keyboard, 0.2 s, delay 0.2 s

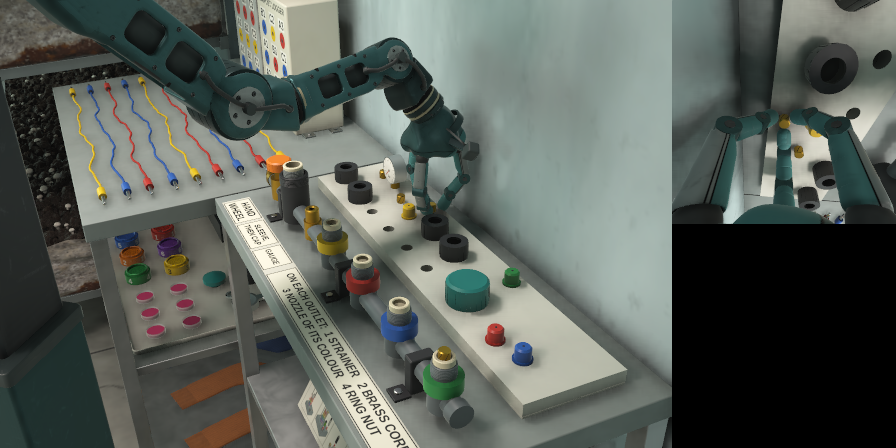R 126 569 1088, 0 100 0, -100 0 -1, 18, tips 0 -17 153, 15 9 153, -15 9 153. Base. Camera 1468, -2 48 87, 100 5 0

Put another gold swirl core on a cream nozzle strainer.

> r4 x6 thumb 0 -1 1 index 1 0 2 middle -1 0 2
